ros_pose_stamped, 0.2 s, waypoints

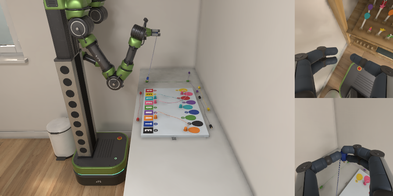R 518 -41 1306, 71 67 -19, 70 -71 9, 5, tips 0 -13 129, 12 5 131, -12 12 131. L 214 254 783, 46 43 -78, 40 -88 -25, 25, tips 0 22 129, 12 -20 130, -12 -21 130. Base. Camera 485 -1478 1629, -3 87 -50, 100 2 -3
right_pose: {position: {x: 0.5179, y: -0.0407, z: 1.3061}, orientation: {x: -0.702, y: -0.317, z: -0.603, w: 0.208}}
right_gripper: {position: 0.0048}
right_thumb: {thumb_x: 0.0000, thumb_y: -0.0134, thumb_z: 0.1291}
right_index: {index_x: 0.0115, index_y: 0.0048, index_z: 0.1314}
right_middle: {middle_x: -0.0115, middle_y: 0.0122, middle_z: 0.1309}
left_pose: {position: {x: 0.2136, y: 0.2536, z: 0.7828}, orientation: {x: -0.929, y: -0.163, z: -0.277, w: 0.181}}
left_gripper: {position: 0.0251}
left_thumb: {thumb_x: 0.0000, thumb_y: 0.0216, thumb_z: 0.1294}
left_index: {index_x: 0.0115, index_y: -0.0205, index_z: 0.1305}
left_middle: {middle_x: -0.0115, middle_y: -0.0207, middle_z: 0.1303}
base: {forward: 0.0000, left: 0.0000, turn_left: 0.000}

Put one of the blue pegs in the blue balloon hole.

right_pose: {position: {x: 0.5242, y: -0.0581, z: 1.2612}, orientation: {x: -0.702, y: -0.317, z: -0.603, w: 0.208}}
right_gripper: {position: 0.0000}
right_thumb: {thumb_x: 0.0000, thumb_y: -0.0110, thumb_z: 0.1280}
right_index: {index_x: 0.0115, index_y: 0.0023, index_z: 0.1294}
right_middle: {middle_x: -0.0115, middle_y: 0.0094, middle_z: 0.1294}
left_pose: {position: {x: 0.2140, y: 0.2538, z: 0.7829}, orientation: {x: -0.930, y: -0.161, z: -0.279, w: 0.177}}
left_gripper: {position: 0.0257}
left_thumb: {thumb_x: 0.0000, thumb_y: 0.0215, thumb_z: 0.1296}
left_middle: {middle_x: -0.0115, middle_y: -0.0208, middle_z: 0.1303}
base: {forward: 0.0001, left: -0.0004, turn_left: 0.000}
